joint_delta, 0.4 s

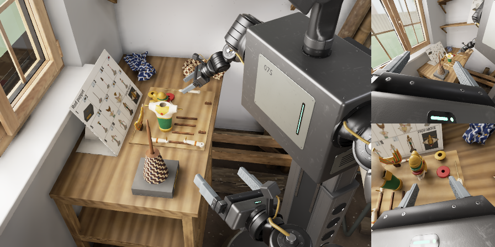R joints -52 17 60 88 -36 1 -141, 73 -714 863, 66 -40 -64, -53 -85 -1, 76. L joints 35 52 -14 139 -45 20 -116, 379 129 1304, 7 -100 -7, -92 -4 -39, 110. Torso joints 871. Base. Camera 641 552 1941, -29 -66 -69, -90 44 -5

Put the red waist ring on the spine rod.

R579549464359553494478500 B500500500
